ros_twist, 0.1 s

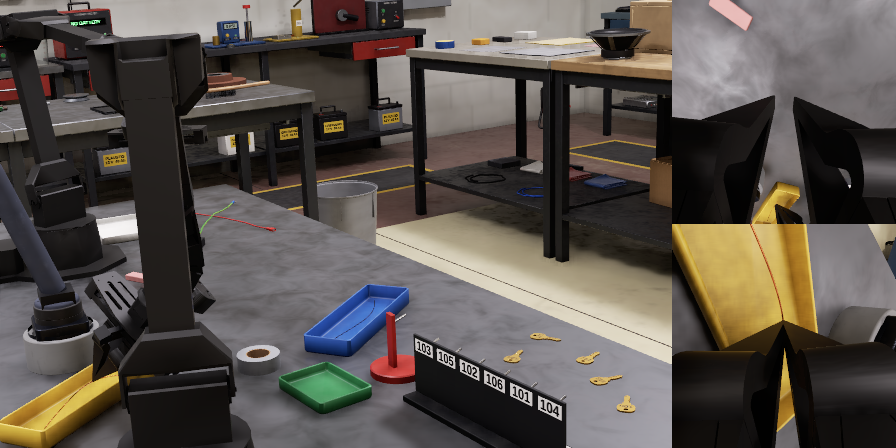R 30 -138 28, -47 45 -76, -42 65 64, 0. L 200 209 166, -1 -2 -100, 89 -46 0, 13. Camera -95 -1285 497, 35 90 -26, 92 -38 -6

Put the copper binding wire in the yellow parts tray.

right_twist: {linear: {x: 0.002, y: 0.003, z: -0.008}, angular: {x: 0.00, y: 0.01, z: -0.03}}
right_gripper: {position: 0.000}
left_twist: {linear: {x: 0.000, y: 0.000, z: 0.000}, angular: {x: 0.00, y: 0.00, z: 0.00}}
left_gripper: {position: 0.013}
